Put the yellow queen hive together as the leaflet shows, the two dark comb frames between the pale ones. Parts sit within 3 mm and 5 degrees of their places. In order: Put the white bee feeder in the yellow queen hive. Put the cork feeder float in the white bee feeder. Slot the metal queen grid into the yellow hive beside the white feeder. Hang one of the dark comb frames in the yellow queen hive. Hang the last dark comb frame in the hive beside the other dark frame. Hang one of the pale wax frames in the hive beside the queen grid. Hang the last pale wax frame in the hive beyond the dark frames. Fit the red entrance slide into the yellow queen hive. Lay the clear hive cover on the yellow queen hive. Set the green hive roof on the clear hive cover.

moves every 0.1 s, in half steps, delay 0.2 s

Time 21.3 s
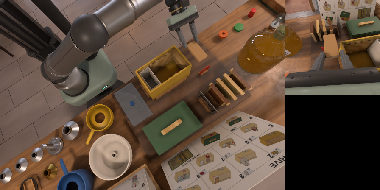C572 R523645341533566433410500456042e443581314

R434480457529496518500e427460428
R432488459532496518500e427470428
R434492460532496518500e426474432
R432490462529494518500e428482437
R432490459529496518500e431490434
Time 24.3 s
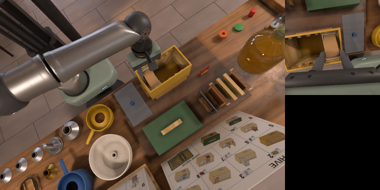C572 R480651315498599487413492451042e408574273

R500530500
R500520500
R500508500
R500502500
hold
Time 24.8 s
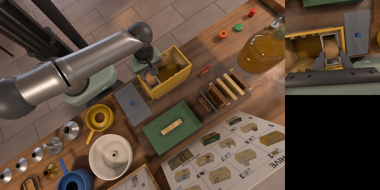C572 R480658315498599487413492451042e411576272

hold
R500500500500500500510
R500500500500500500504
hold
hold
R504492498498500499500
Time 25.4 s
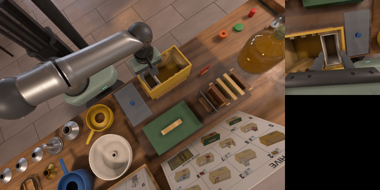C572 R480658315498599487413492451046e411576272

R512480495495500496500
R528474490489500491497
R546480484483498485500
R560488481477498480496
R568492477473498479500e526494531
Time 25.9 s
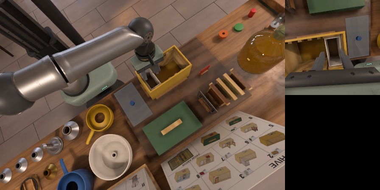C572 R486654313505598479413494451043e411574276

R572494476472498478497e533498529
R573496474473498476500e532498531
R572494476471496475496e532502531
R572494476471496475500
R572494476473498476497
